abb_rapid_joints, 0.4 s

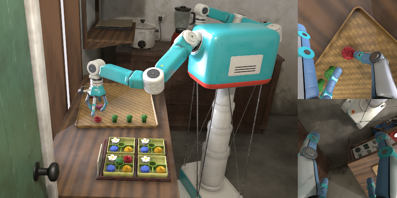R joints 91 19 -58 98 93 -105 7, 353 21 280, 0 0 -100, 0 100 0, 126, tips 0 -73 123, 72 0 123, 0 72 123, -72 0 123. L joints -47 49 56 92 -117 97 24, 6 736 79, -8 3 -100, 37 93 0, 37, tips 0 25 123, 92 0 112, 0 -25 123, -93 0 111. Torso joints 472. Base. Camera -1352 978 792, 84 -32 -43, -33 -94 5
T_ROB_R: MoveAbsJ [90.6,19.3,-57.6,98.2,92.5,-105.1,6.7], vmax, fine, tool0;
T_ROB_R: g_MoveTo 126.1;
T_ROB_R: Set_thumb [0.0,-72.6,123.2];
T_ROB_R: Set_index [72.4,0.0,123.3];
T_ROB_R: Set_middle [0.0,72.4,123.3];
T_ROB_R: Set_ring [-72.4,0.0,123.3];
T_ROB_L: MoveAbsJ [-47.3,48.7,55.5,91.6,-117.2,96.9,24.1], vmax, fine, tool0;
T_ROB_L: g_MoveTo 37.4;
T_ROB_L: Set_thumb [0.0,25.4,123.4];
T_ROB_L: Set_index [91.7,0.0,112.5];
T_ROB_L: Set_middle [0.0,-25.5,123.2];
T_ROB_L: Set_ring [-93.1,0.0,111.3];
Set_torso [472.1];
Set_base [0.0,0.0,0.0];

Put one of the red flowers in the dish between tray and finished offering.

T_ROB_L: MoveAbsJ [-47.6,48.6,54.9,91.6,-117.0,95.7,20.6], vmax, fine, tool0;
T_ROB_L: g_MoveTo 44.6;
T_ROB_L: Set_thumb [0.0,29.4,123.4];
T_ROB_L: Set_index [95.4,0.0,109.0];
T_ROB_L: Set_middle [0.0,-29.4,123.2];
T_ROB_L: Set_ring [-95.6,0.0,108.6];
Set_base [0.3,0.0,0.0];
